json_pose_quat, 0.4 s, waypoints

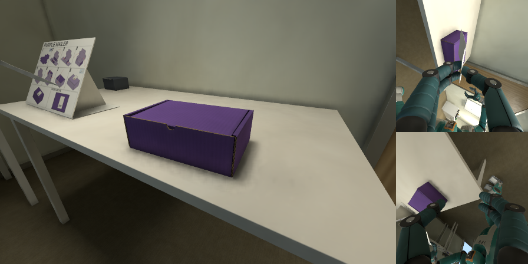R 361 -326 202, 19 36 -92, -86 -40 -33, 63, tips 0 -40 145, 12 40 147, -12 40 146. L 414 304 214, 59 -70 -40, 39 -19 90, 0, tips 0 6 146, 12 -6 146, -12 -9 146. Base. Head 0 24. Camera 193 0 201, 91 0 -41, 0 -100 0
{"right": {"position": [0.361, -0.326, 0.202], "rotation": [0.205, -0.835, 0.510, 0.014], "gripper": 0.063, "thumb": [0.000, -0.040, 0.145], "index": [0.012, 0.040, 0.147], "middle": [-0.012, 0.040, 0.146]}, "left": {"position": [0.414, 0.304, 0.214], "rotation": [0.528, 0.759, 0.355, 0.142], "gripper": 0.000, "thumb": [0.000, 0.006, 0.146], "index": [0.012, -0.006, 0.146], "middle": [-0.012, -0.009, 0.146]}, "base": [0.000, 0.000, 0.000], "head": [0.000, 0.420]}

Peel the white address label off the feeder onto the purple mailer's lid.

{"right": {"middle": [-0.012, 0.039, 0.147]}, "left": {"thumb": [0.000, -0.003, 0.142], "index": [0.012, 0.003, 0.142], "middle": [-0.012, -0.003, 0.143]}, "base": [-0.010, -0.032, 0.014]}
